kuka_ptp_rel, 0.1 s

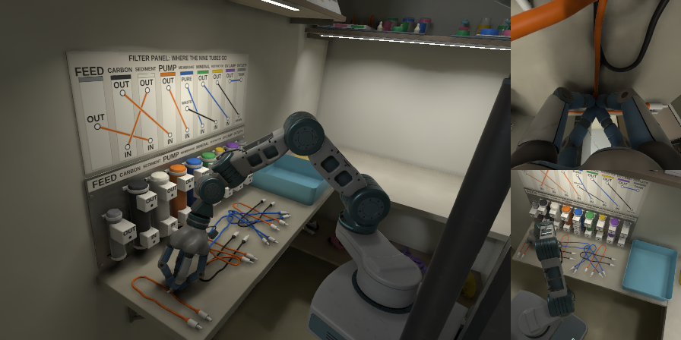R joints 31 -78 41 92 -27 28 -85, 442 370 873, -11 47 -88, -84 44 33, 4, tips 0 -15 154, 14 0 154, 0 8 152, -8 0 152. Torso joints 579. Base. Camera -102 664 1472, 64 -65 -40, -68 -72 8

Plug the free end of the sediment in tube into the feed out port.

PTP_REL {A1 0.01, A2 0.01, A3 -0.60, A4 0.08, A5 -0.12, A6 0.45, A7 0.24}
GRIP(0.0)
